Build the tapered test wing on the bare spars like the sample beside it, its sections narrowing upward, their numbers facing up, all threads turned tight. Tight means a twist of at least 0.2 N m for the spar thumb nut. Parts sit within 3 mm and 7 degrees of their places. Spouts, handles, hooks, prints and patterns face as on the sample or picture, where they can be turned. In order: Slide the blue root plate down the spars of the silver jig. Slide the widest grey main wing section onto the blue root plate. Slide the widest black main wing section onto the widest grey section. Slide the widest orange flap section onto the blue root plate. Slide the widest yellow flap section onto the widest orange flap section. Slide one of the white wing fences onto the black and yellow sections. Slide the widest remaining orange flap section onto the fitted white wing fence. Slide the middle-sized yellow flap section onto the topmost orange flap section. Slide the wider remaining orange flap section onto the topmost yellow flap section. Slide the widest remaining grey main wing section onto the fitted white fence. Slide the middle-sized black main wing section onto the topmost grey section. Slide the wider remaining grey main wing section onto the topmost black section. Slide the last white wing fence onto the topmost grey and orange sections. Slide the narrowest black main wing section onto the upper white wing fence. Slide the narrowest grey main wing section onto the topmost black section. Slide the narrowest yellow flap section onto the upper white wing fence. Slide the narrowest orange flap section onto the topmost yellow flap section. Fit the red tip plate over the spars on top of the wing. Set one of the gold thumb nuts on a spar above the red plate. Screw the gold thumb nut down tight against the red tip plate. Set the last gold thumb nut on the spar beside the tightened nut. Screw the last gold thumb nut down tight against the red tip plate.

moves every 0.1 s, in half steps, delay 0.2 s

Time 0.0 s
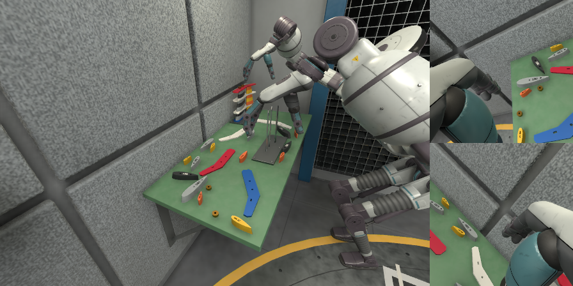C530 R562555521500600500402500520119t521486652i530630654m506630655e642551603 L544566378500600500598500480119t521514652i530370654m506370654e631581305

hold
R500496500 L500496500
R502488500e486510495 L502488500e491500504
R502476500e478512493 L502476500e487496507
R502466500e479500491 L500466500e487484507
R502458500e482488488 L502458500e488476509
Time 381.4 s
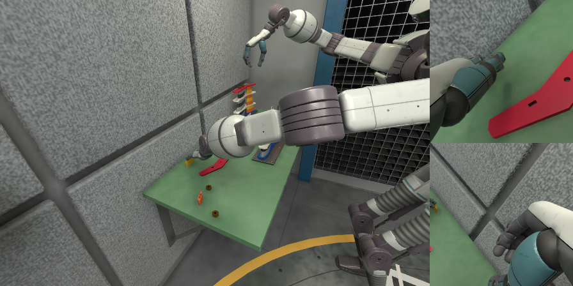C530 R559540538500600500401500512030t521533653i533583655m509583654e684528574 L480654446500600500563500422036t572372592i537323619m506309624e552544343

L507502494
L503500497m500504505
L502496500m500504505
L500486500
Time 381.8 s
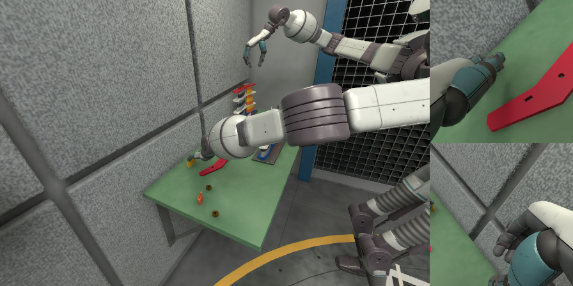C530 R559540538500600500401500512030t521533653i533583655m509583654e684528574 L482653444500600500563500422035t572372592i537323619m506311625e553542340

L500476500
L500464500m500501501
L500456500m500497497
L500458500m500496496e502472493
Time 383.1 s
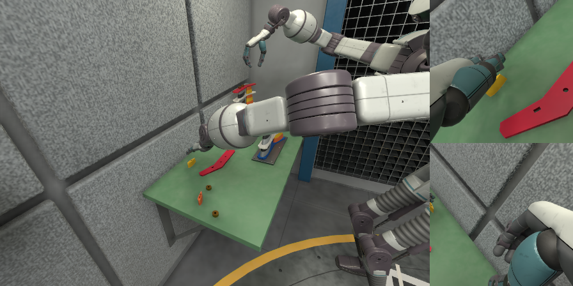C530 R559540538500600500401500512030t521533653i533583655m509583654e684528574 L482642444501600499563499422036t572372592i537323619m506310626e553536337

Lt466608555i497538526m502551523
Lt425601535i498528516m501540514
Lt439565513i499515507m501523505
Lt462532498
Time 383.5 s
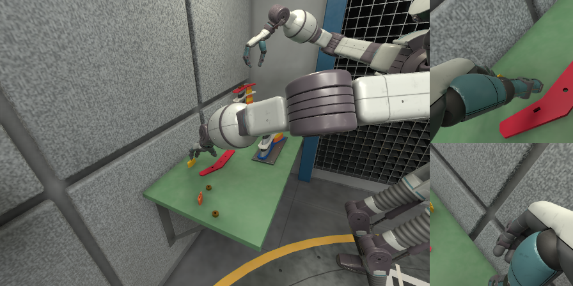C530 R559540538500600500401500512030t521533653i533583655m509583654e684528574 L482642444501600499563499422076t590447640i535355647m508347650e553536338

Lt486512497
hold
Lt496502499 B499504503
B497510508
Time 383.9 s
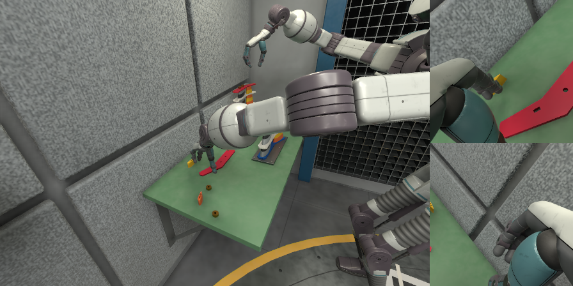C530 R559540538500600500401500512030t521533653i533583655m509583654e684528574 L482642444501600499563499422119t525512653i534371654m509370655e553536337

B495516514
B494522518
B493527522
B491530525
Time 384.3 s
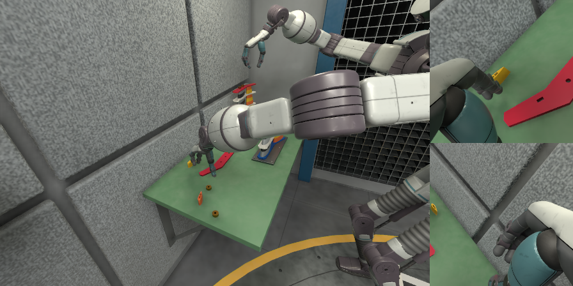C530 R556540533500600500400500509030t521533653i533583655m509583654e680528570 L481642436501600499565498424119t521514652i534372654m509370655e555535331

B490533528
B490534529
B490535529
B489534529
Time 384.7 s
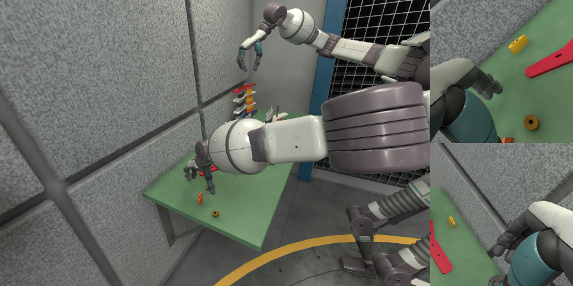C530 R547540507500600500400500502030t521533653i533583655m509583654e667528554 L479642405501600499570499429119t521514652i534372654m509370655e560536306

B490533528
B491530526
B492526522
B494521518
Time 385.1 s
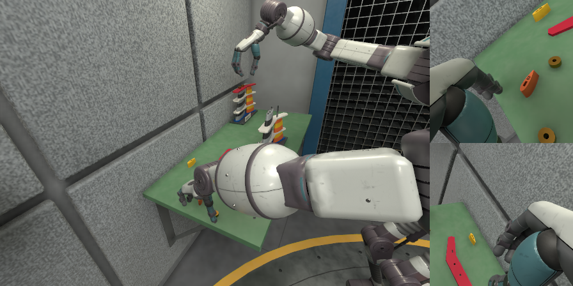C530 R539540477500600500400500493030t521533653i533583655m509583654e654528535 L480642370501600500576499435119t521514652i534372654m509370655e570536279

B496516514
B497511509
hold
hold
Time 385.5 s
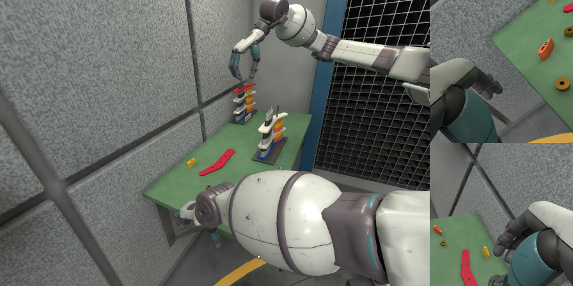C530 R535540457500600501401500487030t521533653i533583655m509583654e647528522 L482641347501600500580499440119t521514652i534372654m509370655e577536261

hold
hold
hold
hold
